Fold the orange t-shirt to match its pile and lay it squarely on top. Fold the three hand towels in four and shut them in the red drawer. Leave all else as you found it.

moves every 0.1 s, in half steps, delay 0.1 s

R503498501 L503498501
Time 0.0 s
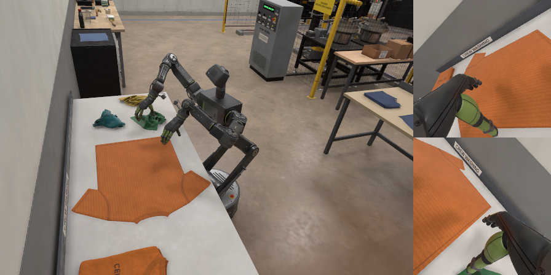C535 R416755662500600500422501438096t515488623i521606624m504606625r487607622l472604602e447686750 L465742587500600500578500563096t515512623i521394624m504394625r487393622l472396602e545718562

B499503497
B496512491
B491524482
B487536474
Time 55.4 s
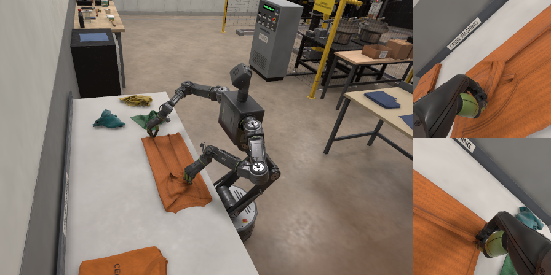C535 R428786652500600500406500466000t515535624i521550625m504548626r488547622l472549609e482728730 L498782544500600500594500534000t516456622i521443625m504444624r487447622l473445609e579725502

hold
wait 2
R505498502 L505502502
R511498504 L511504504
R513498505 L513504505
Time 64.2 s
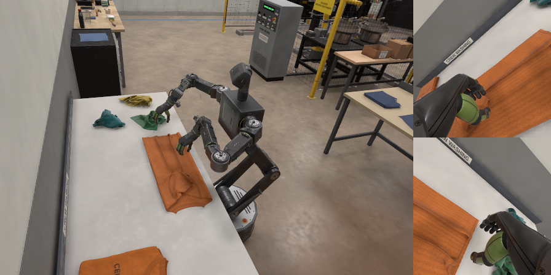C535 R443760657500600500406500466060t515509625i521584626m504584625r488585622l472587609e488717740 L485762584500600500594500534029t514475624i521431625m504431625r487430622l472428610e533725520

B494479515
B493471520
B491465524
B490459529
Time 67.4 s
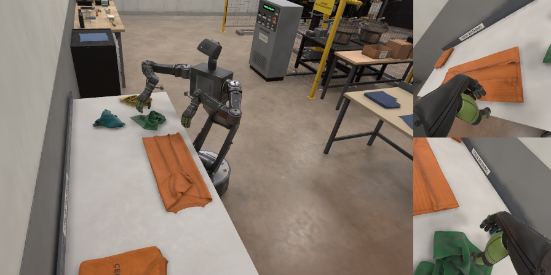C535 R408760695500600500442500419060t515509625i521584626m504584625r488585622l472587609e398717789 L484762658500600500558500581029t514475624i521431625m504431625r487430622l472428610e560725633

R505498487500494500500 L499500503500496500500t501501500i500499500m500499500r500499500
R507500475500486500500t500501500r500499500l501499500 L495500504500490500500t501502500i500498500m500498500r500498500l500498500
R507504462500476500500t501505500i500498500m500499500 L490502507500484500500e467488504
R509506450500470500500t501500500i500501500m499500500l500499500 L486504508500480500500t500503500i500498500m500498500r500497500l500497500e460478504
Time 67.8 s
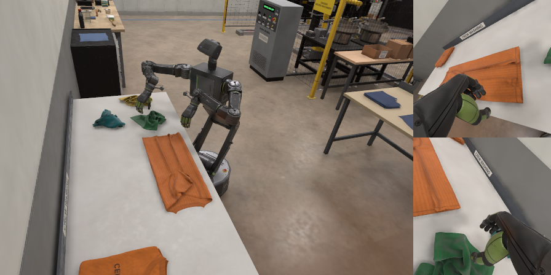C535 R408761692500600500446500416060t515509625i521584626m504584625r488585622l472587609e398717787 L484762659500600500555500583031t515476624i521430625m504430625r487430622l472428610e558725633

R510504443500468500500t500504500i500498500m500498500r500499500 L486504508500478500500m500498500r500498500e459472505
R512504442498468501500t500500499i500500499m500499500r500499500l500499500 L486504508500478500500t500503500i500498500m500497500r500498500l501498500e460468504
R513504444498468501500t500505500i500497500 L486504508500478500500i500498500m500498500e459470507
R511504445498468501500t500499500i500499500m500499500r500499500l500499500 L487502510500480500500t500503500i500497500m500498500r500498500l500498500e457472512
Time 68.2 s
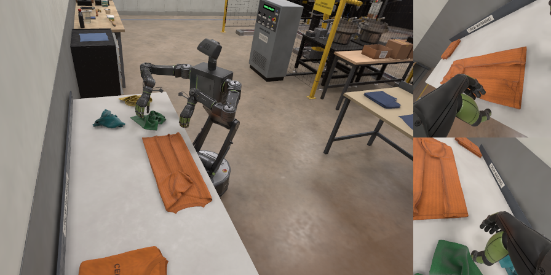C535 R410762681500600500467500406055t515513624i521583625m504583625r488583622l472585610e397718778 L480764660500600500542500591036t515479624i521428625m504427625r487427622l472425610e549719634

R510504443498468501500r500499500 L484502509500480500500t500502500e459472511
R511506445500470500500t500498500i500499500m500498500r500498500l500499500 L484504509500478500500t500502500i500498500m500498500r500497500l500497500
R511506445500470500500m500499500 L486506508500478500500e463472514
R510502443498468501500t500501500l500499500 L486504508500480500500t500503500i500498500m500497500r500497500l500497499e463458516
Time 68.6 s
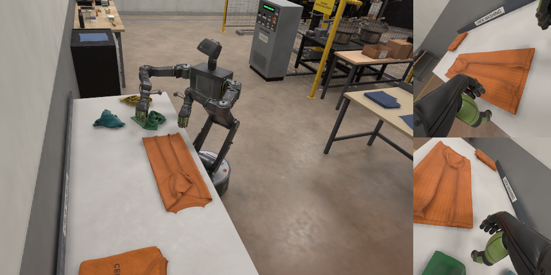C535 R412764670500600500487500401054t515513624i521582625m504582625r488583622l472584610e398719767 L477764662500600500529500596041t515481624i521425625m504425625r487425622l472423610e540714636

R511504445498468501500t500506500i500497500m500499500 L486502508500480500500t500502500m500498500e464464518
R512504447500468500500t500501500i500499500r500499500l500499500 L487504510500478500500t500503500i500497500m500497500r500498500l500498500e466474517
R511504445500468500500t500505500i500497500m500498500 L486502508500478500500e465476520
R511506445498470501500t500499500i500500499m500499500r500499500l500499500 L486504508500480500500t500502500r500498500l500499500e466476522
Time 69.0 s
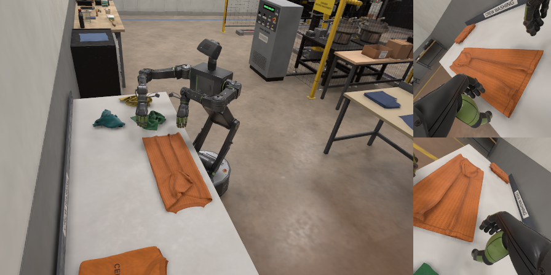C535 R414765656500600500514500401049t515516624i521579625m504581625r488581622l472583610e400721755 L473766664500600500511500599046t515484624i521423625m504422625r487422622l472420609e532707640

R509504457498476501500i500501500 L488502507500484500500l500499500e473478518
R507500471498482501500i500501500 L493500505500488500500e483486512
R504498485498490501500 L499498503e492494506
Rt500499500 Le498500501
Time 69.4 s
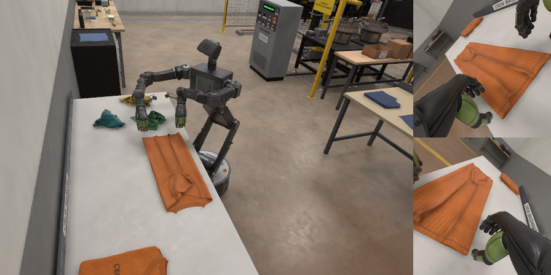C535 R416767647500600500532500405049t515515624i521580625m504580625r488580622l472582610e404723744 L470767665500600500498500600049t515485624i521421625m504421625r487420622l472418609e526702643

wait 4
R504498500
hold
hold
hold
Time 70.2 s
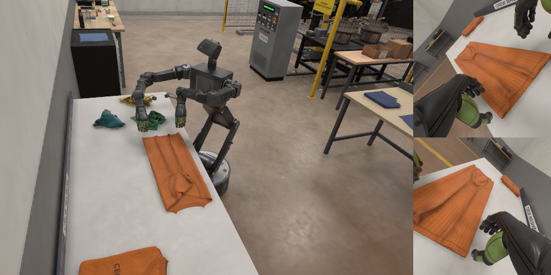C535 R416767646500600500534500406050t515514624i521579625m504580625r488580622l472582610e404723743 L469767665500600500498500600049t515485624i521421625m504421625r487420622l472418609e526702644

R504504500 L503506501498498501500
R504514500 L500516500
R504526500 L500526500498500501500
R503534501497500499500 L500534500
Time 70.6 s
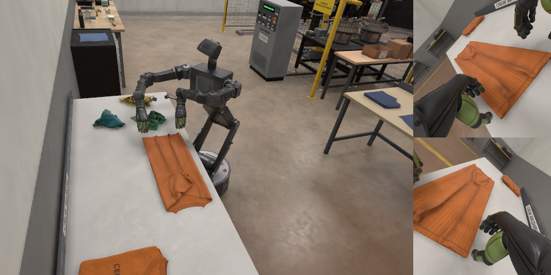C535 R416769646500600500534500406050t515514624i521579625m504580625r488580622l472582610e404724743 L469769665500600499497501600049t515485624i521421625m504421625r487420622l472418609e525703644

R505538502 L502538499498500501500
R505536502496500500500 L500536500496500502500
R504536500 L503536501496500500500e486514508
R503536501497500499500 L503536501
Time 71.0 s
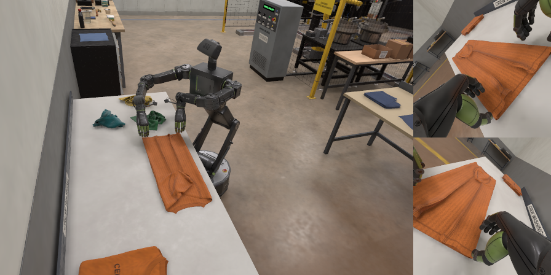C535 R417778646501600497534497406050t515514624i521579625m504580625r488580622l472582610e405728744 L469778665500600497497503600049t515486624i521421625m504421625r487420622l472418609e524708644

R503538501497500499500 L502536499496500502500
R503538501 L502538499
R503536501498500501500 L503538501498500501500
R503534501 L503536501
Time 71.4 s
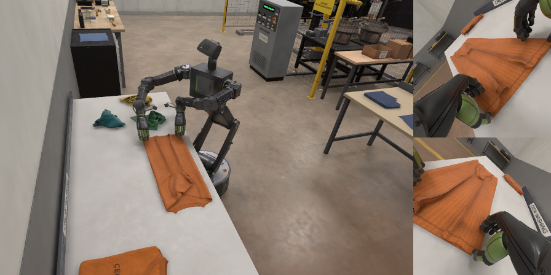C535 R417786646502600496534496406050t515514624i521579625m504580625r488580622l472582610e405733745 L469786665500600495497505600049t515486624i521421625m504421625r487420622l472418609e522712645

R503528501e504510500 L503528501
R503520501e504506498 L503518501
R503508501e503504497 L503508501
R503508501500500500500e502504499
